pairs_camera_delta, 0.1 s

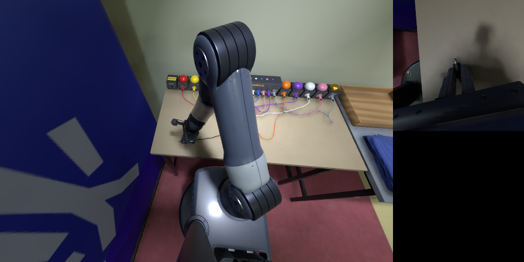R -68 51 782, -35 49 80, -15 -87 47, 12. Base. Head 5 62. Camera 729, 0 -47 -88

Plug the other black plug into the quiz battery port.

position x=-2 y=-8 z=-10 rotation rx=+0.0 ry=+0.8 rz=+1.3 grip=-12 | base forward=+0 left=+0 turn_left=+0.0
